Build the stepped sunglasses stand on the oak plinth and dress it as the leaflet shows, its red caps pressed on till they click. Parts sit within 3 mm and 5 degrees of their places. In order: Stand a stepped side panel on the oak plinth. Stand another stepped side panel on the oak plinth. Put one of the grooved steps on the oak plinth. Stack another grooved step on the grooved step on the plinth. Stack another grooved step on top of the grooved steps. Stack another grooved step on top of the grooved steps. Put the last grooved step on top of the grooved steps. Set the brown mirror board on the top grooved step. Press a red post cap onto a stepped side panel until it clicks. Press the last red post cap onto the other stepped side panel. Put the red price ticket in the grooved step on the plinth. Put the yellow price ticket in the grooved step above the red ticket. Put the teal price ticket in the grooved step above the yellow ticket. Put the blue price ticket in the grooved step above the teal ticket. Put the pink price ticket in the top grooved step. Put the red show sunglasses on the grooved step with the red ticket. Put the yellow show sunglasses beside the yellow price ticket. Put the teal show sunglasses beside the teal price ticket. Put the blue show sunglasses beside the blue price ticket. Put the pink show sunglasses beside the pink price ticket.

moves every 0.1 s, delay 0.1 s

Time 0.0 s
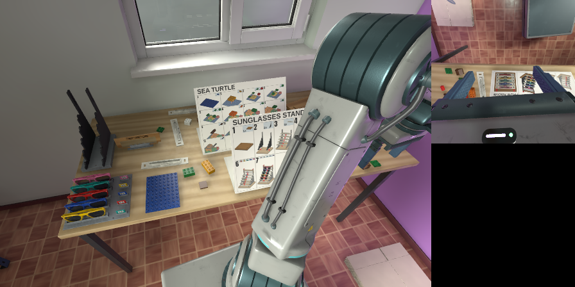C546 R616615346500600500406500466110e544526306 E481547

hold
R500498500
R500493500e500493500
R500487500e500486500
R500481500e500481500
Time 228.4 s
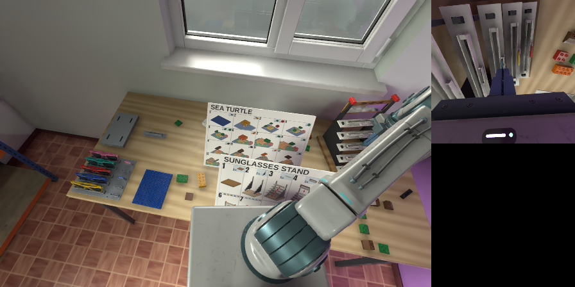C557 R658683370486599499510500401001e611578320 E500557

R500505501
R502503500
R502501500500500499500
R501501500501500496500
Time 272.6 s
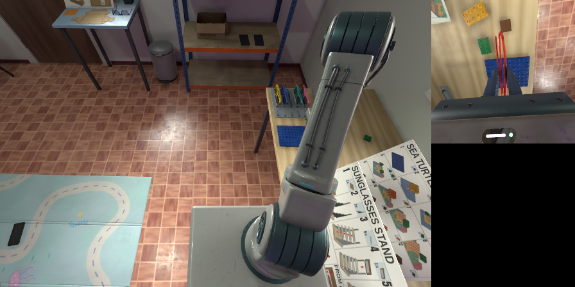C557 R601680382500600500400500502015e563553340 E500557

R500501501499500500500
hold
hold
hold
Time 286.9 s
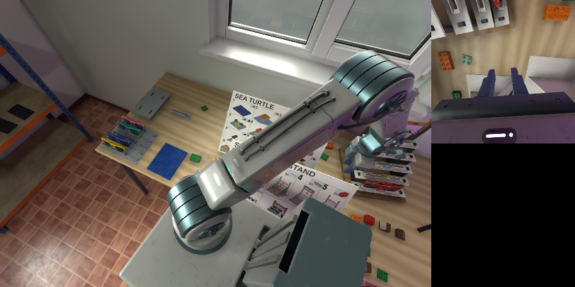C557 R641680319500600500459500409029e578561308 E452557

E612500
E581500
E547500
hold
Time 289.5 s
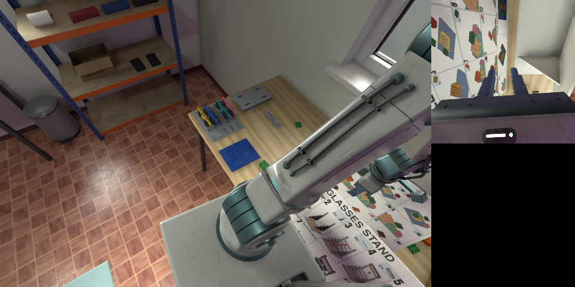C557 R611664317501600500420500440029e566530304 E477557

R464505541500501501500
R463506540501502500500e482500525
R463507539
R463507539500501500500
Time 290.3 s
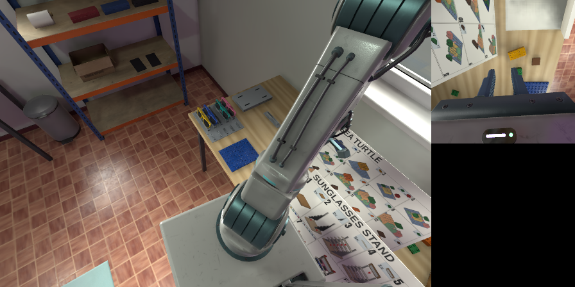C557 R579670350500600499418500443029e550532326 E477557

R462510538501501500500
R462510537501501500500
R462510537500502500500
R461512537
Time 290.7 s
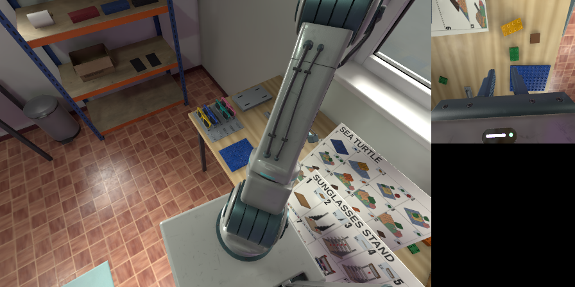C557 R563674367500600500417500445029e540537337 E477557

R461512537
R462511536501501501500
R461512535501502500500
R461513535e468518520
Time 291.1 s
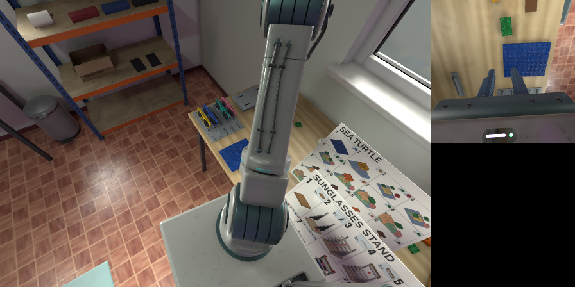C557 R546679382500600500416500446029e528543347 E477557

R460513535500501500500e468519519
R459512534e470519517
R459512533501501500500e471520515
R459513533501501500500e471522514
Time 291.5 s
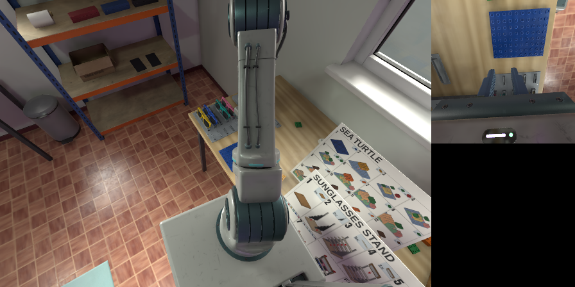C557 R526686398500600500415500448029e514551355 E477557

R459514532500502501500e471524513
R458514532e472525512
R458514531501501500500
R458513530
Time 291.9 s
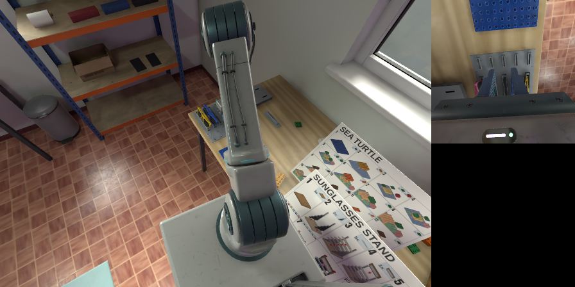C557 R510691410500600499414499450029e502562360 E477557

R457514530
R457514530
R459515528500500500500
R469516520
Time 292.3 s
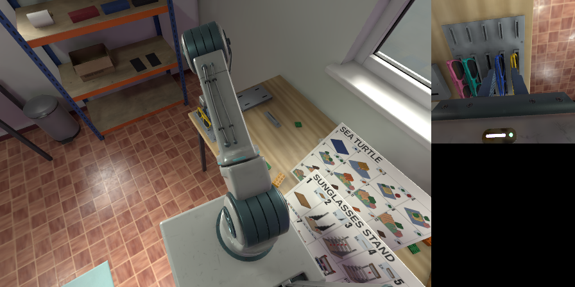C557 R491697423500600500413500450029e491576363 E477557

R481517512
R492510506
R498503502
hold
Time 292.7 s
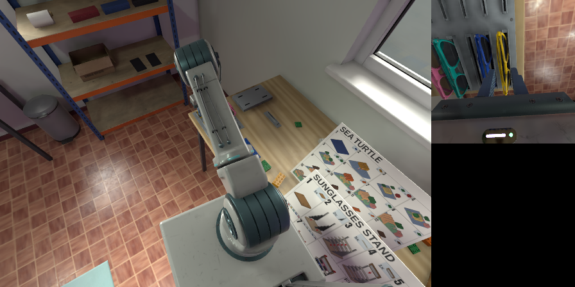C557 R484702428500600500413500450029e489582365 E477557

hold
R502506499500499500500
R502511498500498500500
R502513499
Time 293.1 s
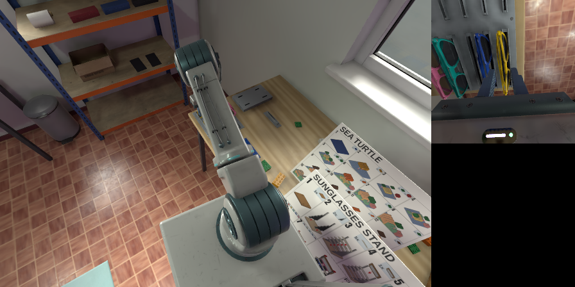C557 R484704427500600500414500449029e489584366 E477557

R500510499500499500497
R497506498500499500496
R495502497500500500497
R496500497
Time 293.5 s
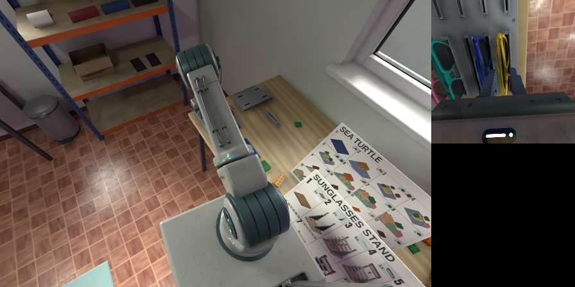C557 R484708427500600500415500448023e488585366 E477557

R498499499500500500497
R500500500
R500500500500500501497
hold
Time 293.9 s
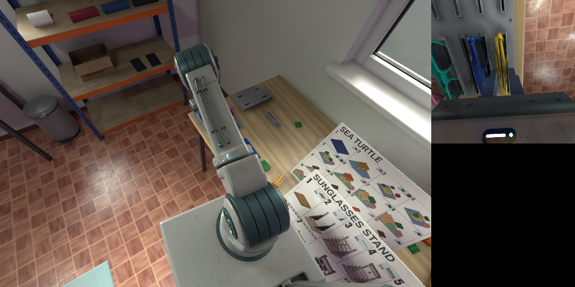C557 R483708426500600500414500448017e488585366 E477557

R500500500500500500497
R500500500
R500495500
R501489500
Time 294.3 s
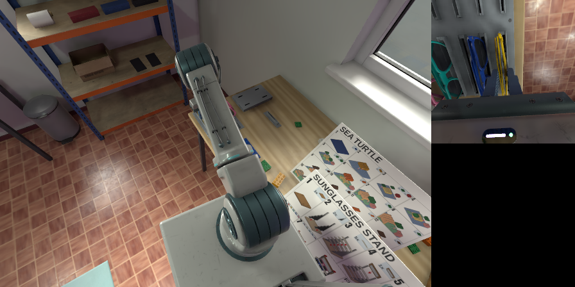C557 R483707426500600499414499448016e489585366 E477557

R501484500
R501483498
R502483492
R504481485
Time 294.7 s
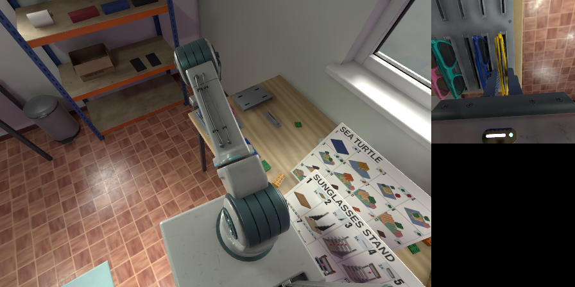C557 R483701426500600500414500448016e489578364 E477557

R508479474
R511476464
R510480461
R506488466
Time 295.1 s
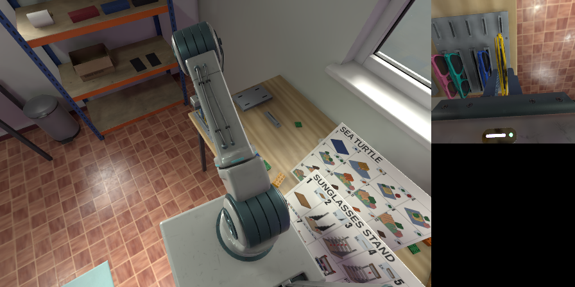C557 R487692413500600500414500448016e491563357 E477557

R503495478
hold
hold
R501500500
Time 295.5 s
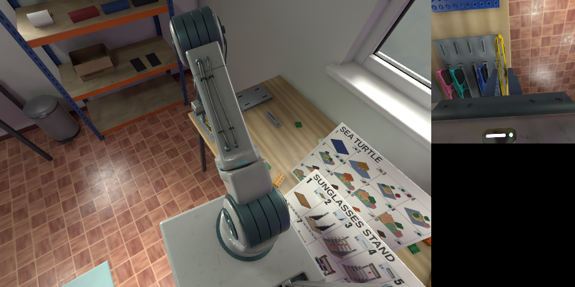C557 R488689406500600500415500448016e491559354 E477557

hold
R500500500 B496500501
B485500503
B472500507
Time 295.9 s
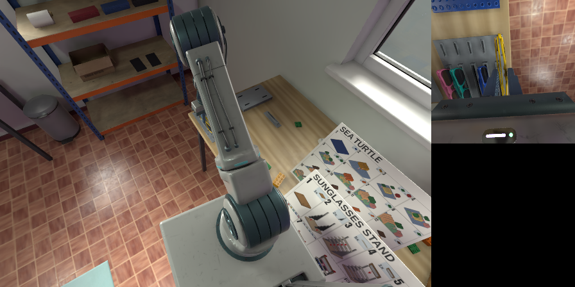C557 R489690405500600499414500448016e492559353 E477557

B459500510
R501498499501500500500 B450499513
B443499514
R500499499 B438499514
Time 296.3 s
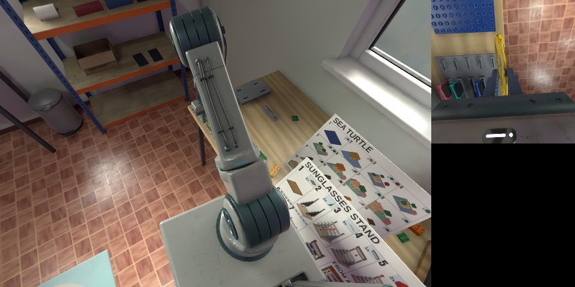C557 R489689406500600500414500448016e492559351 E477557

B436499513
B439499513
B444499512
B452499510
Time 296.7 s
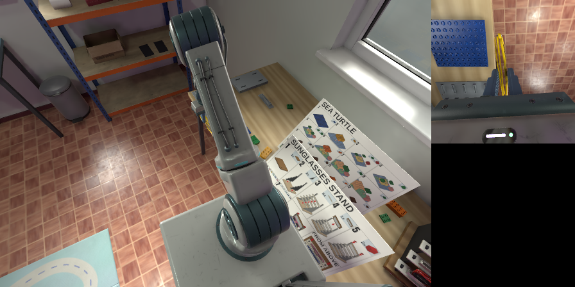C557 R488689406500600500414500448016e492559352 E477557

B462500508
B474500505
B487500502
hold
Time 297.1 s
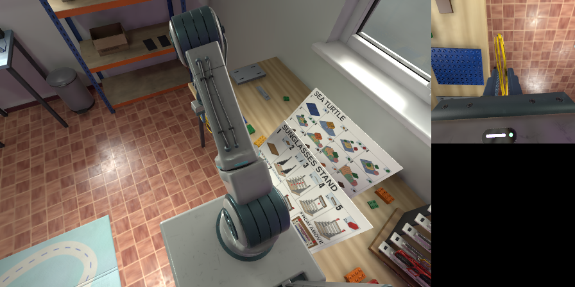C557 R488689406500600500414500448016e491559354 E477557

hold
hold
hold
hold
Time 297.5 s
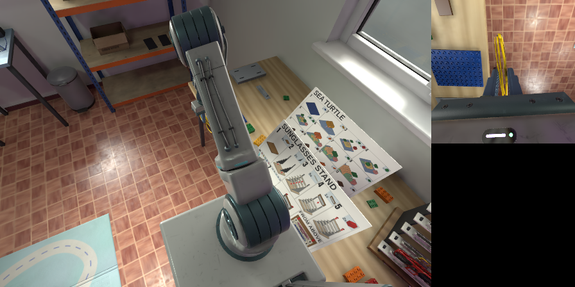C557 R489689406500600500414500448016e491559354 E477557

hold
E497500
E481500
E455500
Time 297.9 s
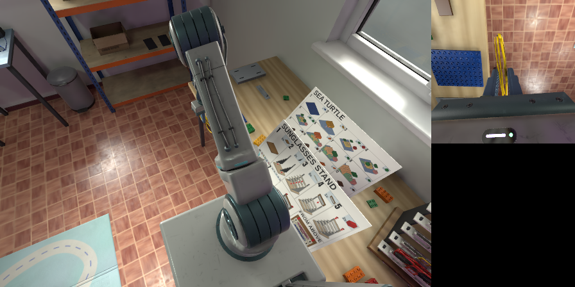C557 R487689406500600500415500448016e490559354 E476557

E422500
E391500
E366500
E350500
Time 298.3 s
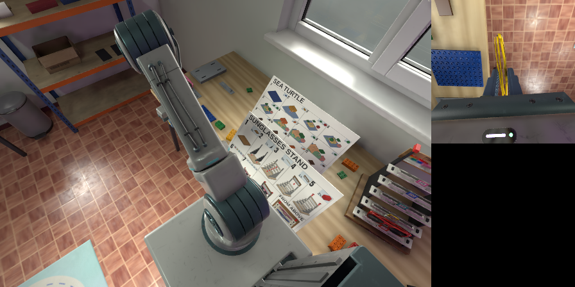C557 R431689391500600500437500422016e451559344 E457557

E344500
E349500
E364500
E387500
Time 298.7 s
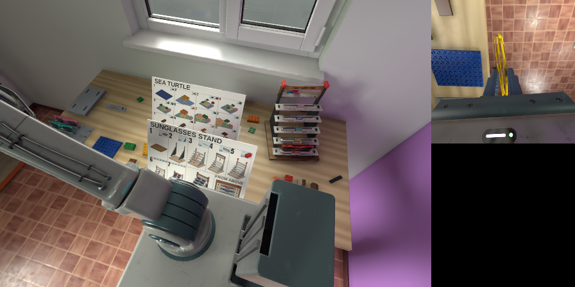C557 R349689315500600500498500400016e394559290 E419557

E418500
E452500
hold
hold
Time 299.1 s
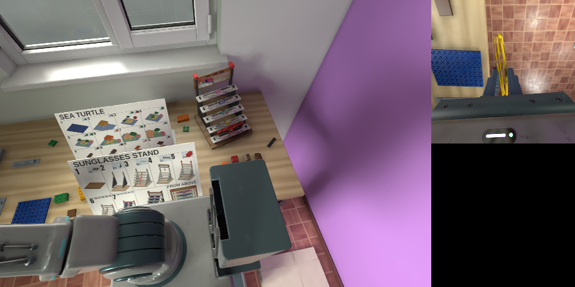C557 R330689258500600500533500406016e381559249 E399557

hold
hold
hold
hold
R509491508
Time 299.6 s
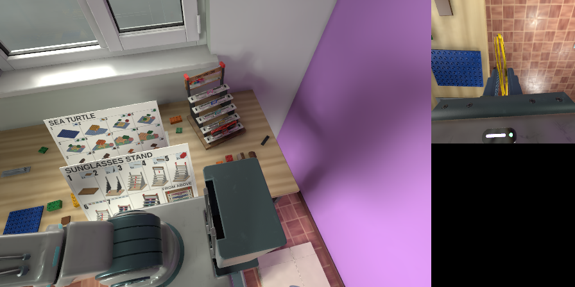C557 R330689256500600500534500406016e381559248 E398557

R519481517500499500500
R528473524
R532470527500499500500
R533468529
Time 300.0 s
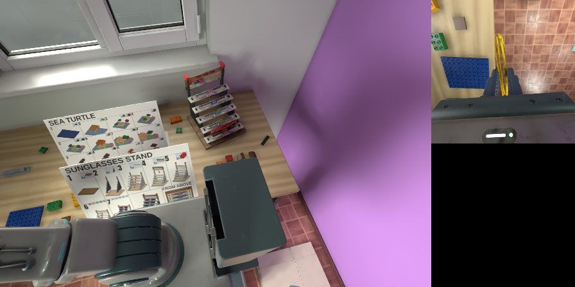C557 R341679265499600500535500406016e389547255 E398557

R534468530500499499500
R534468530500498499500
R534469530
R535469531500499500500
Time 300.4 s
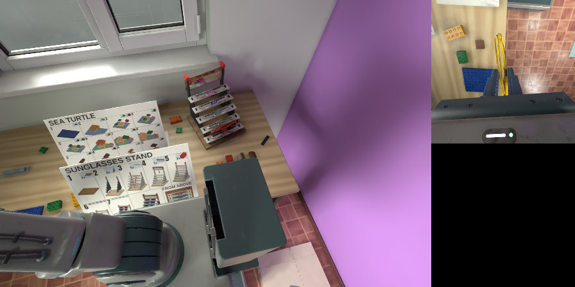C557 R357664280500600500537500407016e403534262 E398557

R535470531
R535470531500499499500
R535472532500498499500
R535473532
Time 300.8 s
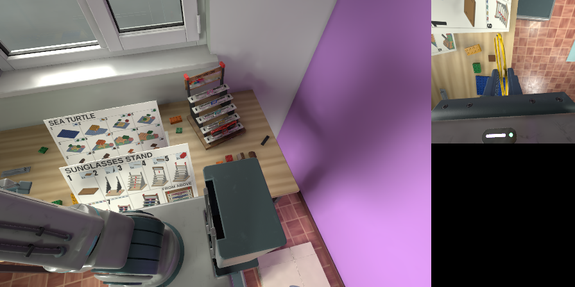C557 R370652292500600500539500408016e420524269 E398557

R536474533500499499500
R536476534500499499500
R536478535500499499500
R537481536500498500500
